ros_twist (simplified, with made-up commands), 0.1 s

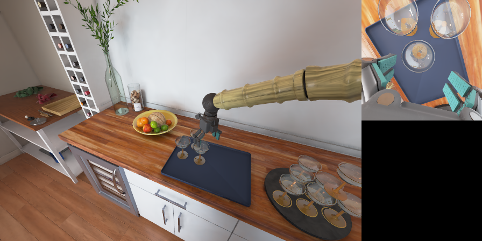R 708 149 177, 0 1 -100, 79 -62 0, 112. Base. Camera 131 38 695, 75 35 -56, 42 -91 0

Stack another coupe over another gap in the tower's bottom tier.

twist: {linear: {x: -0.001, y: 0.058, z: -0.057}, angular: {x: 0.00, y: 0.00, z: 0.00}}
gripper: {position: 0.112}
cmd_vel: {linear: {x: 0.000, y: 0.000}, angular: {z: 0.00}}
